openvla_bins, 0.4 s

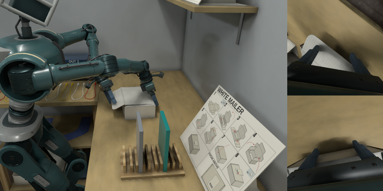R 59 21 1339, 33 82 47, 18 43 -88, 100. L -172 32 1304, 43 90 12, -32 3 95, 91. Base. Camera 664, 2 -90 -44

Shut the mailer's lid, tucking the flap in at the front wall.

128 128 128 128 128 128 231 149 96 117 132 127 128 209 128 128 128
